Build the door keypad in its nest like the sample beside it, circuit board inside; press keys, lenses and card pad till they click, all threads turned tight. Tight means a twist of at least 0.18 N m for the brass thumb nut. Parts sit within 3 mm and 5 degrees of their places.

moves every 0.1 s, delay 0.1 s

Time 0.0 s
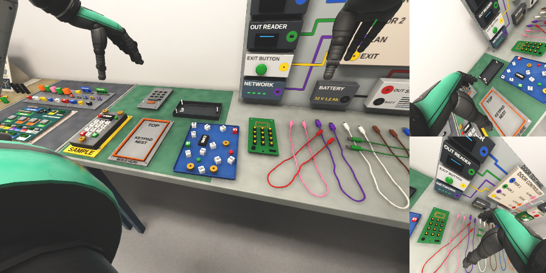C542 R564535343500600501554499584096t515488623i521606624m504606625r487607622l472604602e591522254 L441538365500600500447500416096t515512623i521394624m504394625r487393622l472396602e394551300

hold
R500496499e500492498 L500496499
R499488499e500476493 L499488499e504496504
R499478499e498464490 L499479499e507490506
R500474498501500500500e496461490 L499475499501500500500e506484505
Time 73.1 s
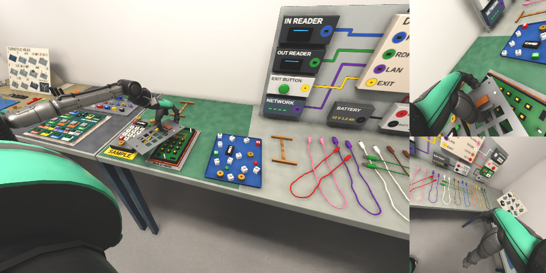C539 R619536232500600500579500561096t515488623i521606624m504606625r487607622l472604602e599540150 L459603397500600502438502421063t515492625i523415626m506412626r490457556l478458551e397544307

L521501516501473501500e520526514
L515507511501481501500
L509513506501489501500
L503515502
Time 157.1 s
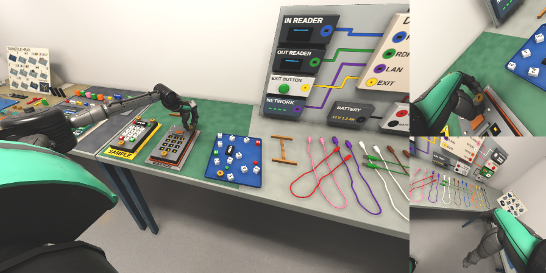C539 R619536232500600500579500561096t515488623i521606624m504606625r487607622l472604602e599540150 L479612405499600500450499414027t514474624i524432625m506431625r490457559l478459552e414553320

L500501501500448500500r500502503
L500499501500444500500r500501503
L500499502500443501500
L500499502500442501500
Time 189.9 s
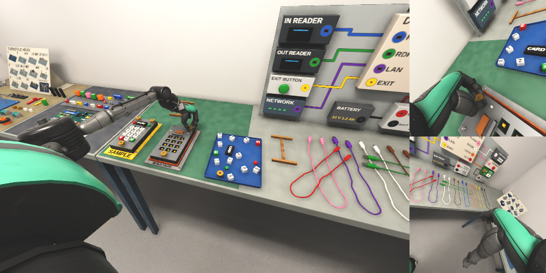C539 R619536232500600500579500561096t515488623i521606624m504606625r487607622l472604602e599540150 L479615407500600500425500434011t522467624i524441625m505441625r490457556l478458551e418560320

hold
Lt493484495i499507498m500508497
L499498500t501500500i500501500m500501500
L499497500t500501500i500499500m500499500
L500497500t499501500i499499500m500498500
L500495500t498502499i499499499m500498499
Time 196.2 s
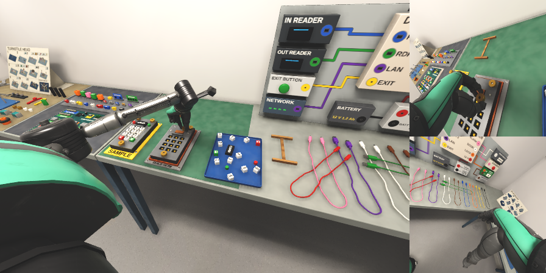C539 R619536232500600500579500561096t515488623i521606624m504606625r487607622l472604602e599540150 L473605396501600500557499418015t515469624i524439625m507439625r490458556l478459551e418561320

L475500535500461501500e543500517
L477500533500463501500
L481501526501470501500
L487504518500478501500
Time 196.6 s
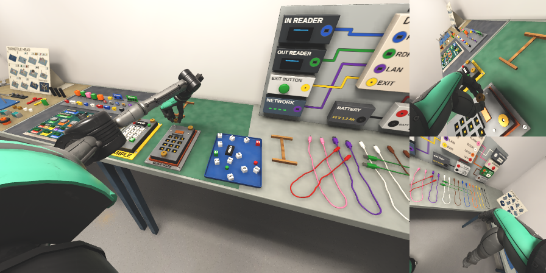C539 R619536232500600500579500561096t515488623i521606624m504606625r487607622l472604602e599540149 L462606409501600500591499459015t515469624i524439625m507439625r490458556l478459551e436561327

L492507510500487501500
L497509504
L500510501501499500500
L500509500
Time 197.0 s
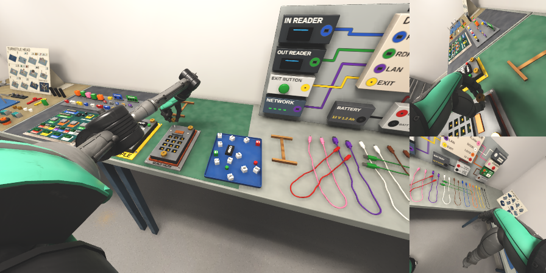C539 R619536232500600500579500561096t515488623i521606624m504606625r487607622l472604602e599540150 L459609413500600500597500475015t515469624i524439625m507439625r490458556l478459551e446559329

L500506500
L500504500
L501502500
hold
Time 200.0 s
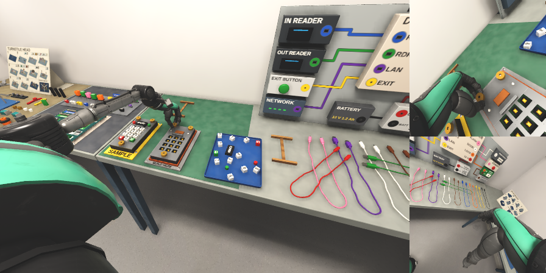C539 R619536232500600500579500561096t515488623i521606624m504606625r487607622l472604602e599540150 L459614412500600499439499421013t516468624i524438625m505441625r490457556l478459551e412556317

L500501501500533500500
L500501502500531500500
L500500501500527500500t500482494i498511497m501508497
L501499499501513500500t500495498i499503499m500502499
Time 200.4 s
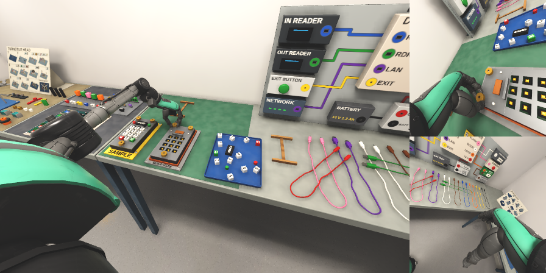C539 R619536232500600500579500561096t515488623i521606624m504606625r487607622l472604602e599540150 L459615412500600499409499459013t516468624i524438625m505441625r490457556l478459551e425559324

L501497498501496500500t500501500i500499500m500499500
L499495498500477501500t500501500i500498500m499499500
L499493497500464500500t501501500i500498500m500499500
L501493497500459499500t500502500i500498500m500498500e459489480
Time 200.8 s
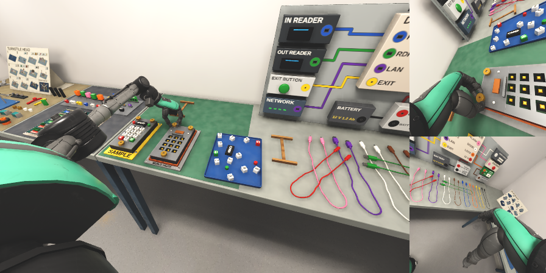C539 R619536232500600500579500561096t515488623i521606624m504606625r487607622l472604602e599540149 L460614412499600499410499457018t515470624i524437625m505439625r490457556l478459551e423559323

L502496497500458499500t500504500i500495500m500494499r500501502l500501501
L501500498500458500500i500496500m501494499l500501503
L502501500500457500500t500503500m501494499r500502506e493499495
L502500501500455499500m501498500r500500504l501501505e504512499
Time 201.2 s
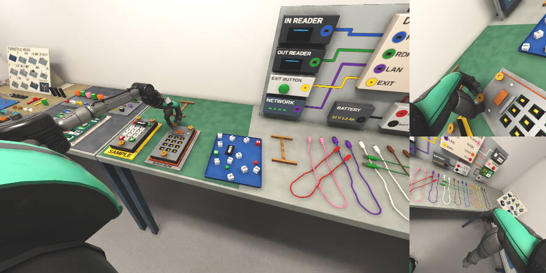C539 R619536232500600500579500561096t515488623i521606624m504606625r487607622l472604602e599540150 L460612412499600500450499413026t515473624i524432625m505433625r490458558l478459552e410554317

L501500501500453499500t500501500r500501503
L499500501500448500500m501501501r500500502l500500503
L500499501500443501500r500500502l500500502
L500499502499440501500r500500502
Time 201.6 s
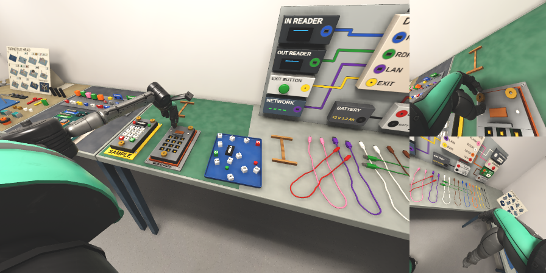C539 R619536232500600500579500561096t515488623i521606624m504606625r487607622l472604602e599540150 L460612412501600500517500401028t515475624i524432625m506431625r490459562l478460557e414560318

L501499502499441500500t500498500i499503500m500502500r500501503l501501502
L501502501500445501500t500496500i499505500m500505500
L500505500499449501500m500505500
L500506500499458500500t500496500i500505500m500505500
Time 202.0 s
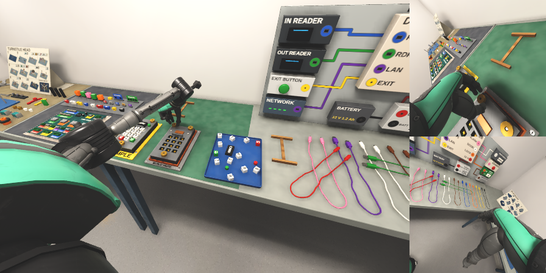C539 R619536232500600500579500561096t515488623i521606624m504606625r487607622l472604602e599540149 L460612412501600501584500446024t515473624i524434625m506433625r490460566l479461559e435565325

L501504499499469500500t500497500i500505500m500505500
L501503498499490501500t500496499i500502499m500503499
L501502498500515501500t501485495i499505497m499508496r500499498l500499498
L500502498500531500500t503476491i498510496m499512494r500500497l501500497e454514491
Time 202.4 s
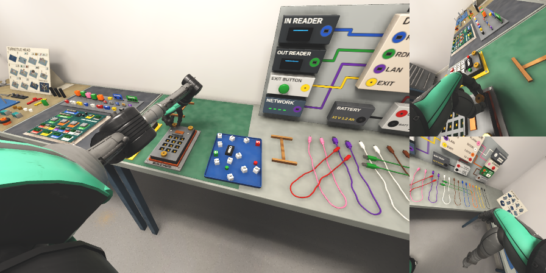C539 R619536232500600500579500561096t515488623i521606624m504606625r487607622l472604602e599540149 L460614412500600500599500486018t515471624i524439625m507437626r490460566l479461559e453561329

L499501498499540500500t502475490i498512496m499513494l501500497
L499501498499547500500m500513494r500500497l501500497
L500501498499553500500t500476491r500500497
L500501498499555499500i498512496l500500498e446488482
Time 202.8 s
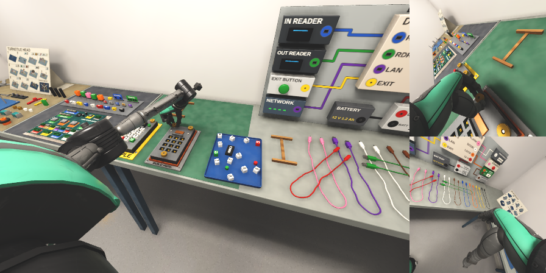C539 R619536232500600500579500561096t515488623i521606624m504606625r487607622l472604602e599540150 L460615412500600500578500437014t518468623i523439625m506438625r490460563l479461556e433566324

L500502497499555499500t499477491r500500497l500500498
L500502497500555499500
L500501498500553499500r500499497l500499498
L500501499500548499500e486487494
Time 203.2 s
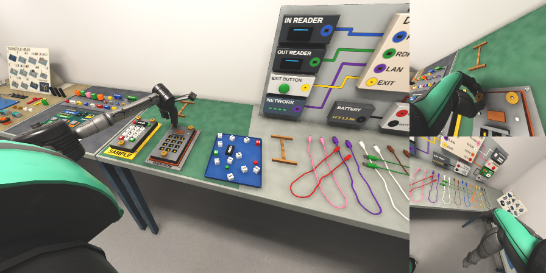C539 R619536232500600500579500561096t515488623i521606624m504606625r487607622l472604602e599540150 L460614412500600500519500402014t517467623i523439625m506438625r490460560l479461554e414560317

L500501499500544499500
L500501499500542499500t499478491r500499498l500499499
L499501500500542500500
L499500501500541500500
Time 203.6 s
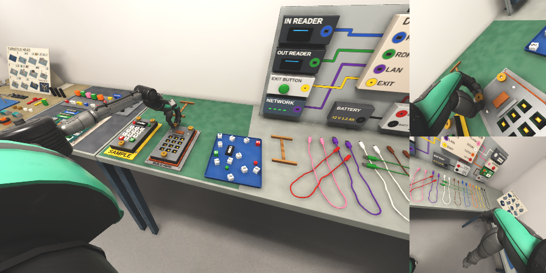C539 R619536232500600500579500561096t515488623i521606624m504606625r487607622l472604602e599540149 L460614412499600500453499412014t516467623i523439625m506437625r490459558l479460552e411558316

L499500501500539500500r499498499l500499499
L499500502501537499500
L500499502501530499500t499485495i499508497m500509496r500499500
L500498501500514500500t500496499i500502499m500502499r501501500l500501501
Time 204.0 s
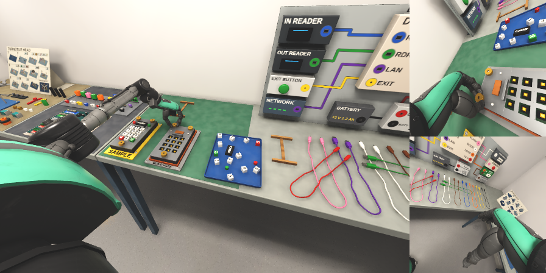C539 R619536232500600500579500561096t515488623i521606624m504606625r487607622l472604602e599540150 L460615412499600500409499458014t516467623i523439625m506438625r490457556l478458551e424560323

L500497500500495500500t500501500i500499500m500499500
L500495499500476500500t500501500i500498500m500498500r500501500
L500493499500463500500t500501500i499498500m500498500
L501494498499459499500t500501500i499498500m500498500
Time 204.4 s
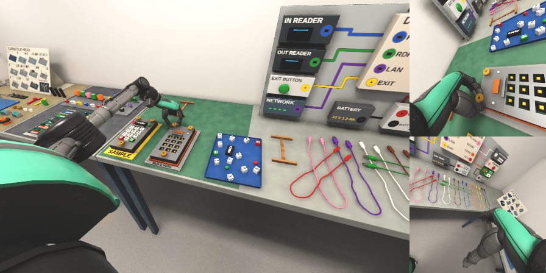C539 R619536232500600500579500561096t515488623i521606624m504606625r487607622l472604602e599540149 L460614412499600500410499456019t516470624i524437625m506436625r491458556l478459551e422560322

L501497498499458499500t500502500i499497500m500497500e472487486
L502500499500458499500r500500501
L502500499500456500500t500502500i500498500r500501502l501500502e493502494
L502500499500454500500t499502500i501499500r500501504l501501504e506520497
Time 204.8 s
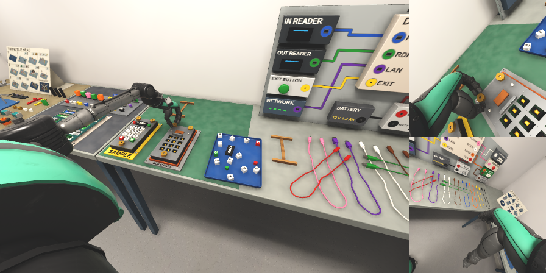C539 R619536232500600500579500561096t515488623i521606624m504606625r487607622l472604602e599540150 L460612412499600500452500412023t516472624i523434625m506433625r490458556l478459552e410556316

L501500501500450500500r500501503
L500500502500445500500l500500502
L500499502500442500500i500499500r500500502l500500502
L499499502500440500500t500501500
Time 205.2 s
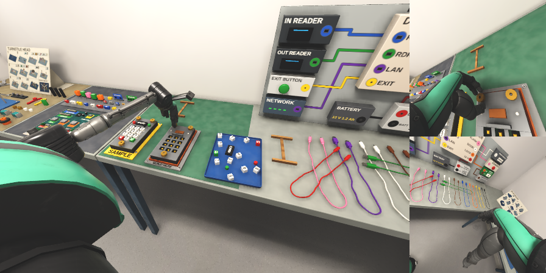C539 R619536232500600500579500561096t515488623i521606624m504606625r487607622l472604602e599540150 L460612412500600500521500402026t515473624i524433625m506432625r490460560l478460555e416564317

L500500501499441500500t500498500i500503500m500503500r500500506l501501504
L501503500499446501500t500497500i500505500m500505500
L501506500499451501500i500503500
L500505500499460500500t500498500i500504500m500505500
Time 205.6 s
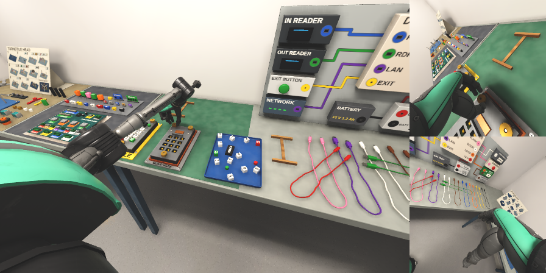C539 R619536232500600500579500561096t515488623i521606624m504606625r487607622l472604602e599540149 L460613412501600501586500450022t515472624i524435625m506435625r490460565l479461559e438568325

L500504499499471500500t500502500i500504500m500504500
L500503498499484500500m500499500
L501501498t500494499i499501500m500503499r500500499
Lt501483496i499505498m500508496r500500497l500500498
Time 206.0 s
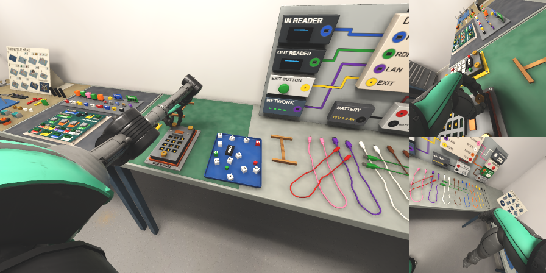C539 R619536232500600500579500561096t515488623i521606624m504606625r487607622l472604602e599540150 L460614412501600501600499491020t515473624i524439625m506437626r490460566l479461560e456562329

Lt502476492i498509496m499512494
Lt501483495i499508497m499510496r500500497l501500497
Lt501483495i499509497m499511496r500500497
Ll501499497
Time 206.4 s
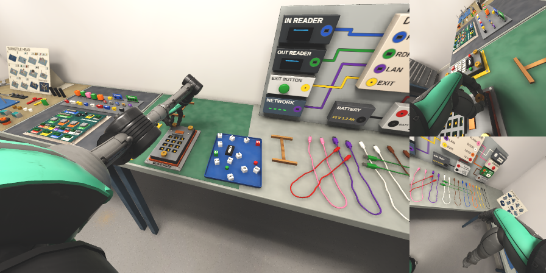C539 R619536232500600500579500561096t515488623i521606624m504606625r487607622l472604602e599540149 L460615412501600500600499492015t516469623i523439625m506438625r490460564l479461558e456562329

L500499499r500500497
Lm500510496l500500498
Li498508498r499500497l500500498
hold
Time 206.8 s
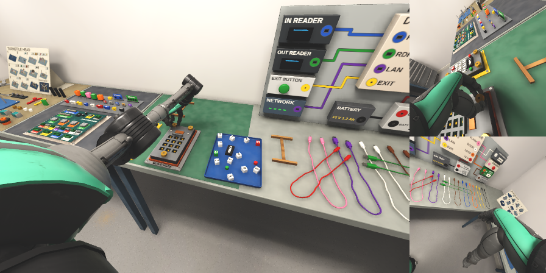C539 R619536232500600500579500561096t515488623i521606624m504606625r487607622l472604602e599540149 L460615412501600500600499492015t516469624i524440625m506439625r491460560l479460554e456562329

hold
L500500499500515500500t500483494r500499498l500499498
L500500499500530500500
L500500498500539500500e447517487
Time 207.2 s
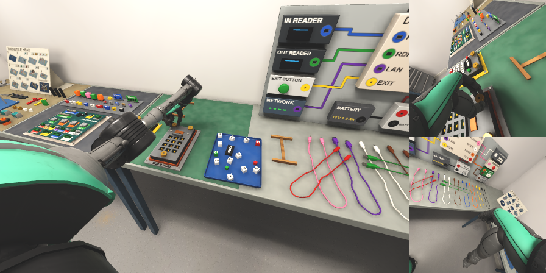C539 R619536232500600500579500561096t515488623i521606624m504606625r487607622l472604602e599540149 L460614412500600500597500478015t516469624i523440625m506438625r490459557l479459552e452564328

L500501498500545500500t500480493i499509496m500511495r500498499l500499499
L500501497499552500500t501477492i498511496m499513495
L500501497499555500500t501475490i498512495m499514493
L500501497500555500500
